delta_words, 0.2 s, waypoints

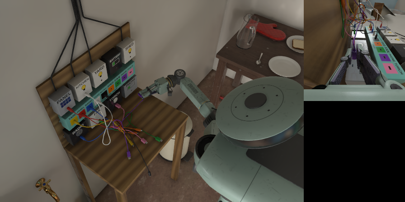R -47 1191 1046, -84 3 -54, -2 -100 -2, 11. Base. Camera 1250, 0 77 64, 100 0 0

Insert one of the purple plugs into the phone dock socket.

R left 25 down 7 away 19 tipnear 1 ccw 1 close 11
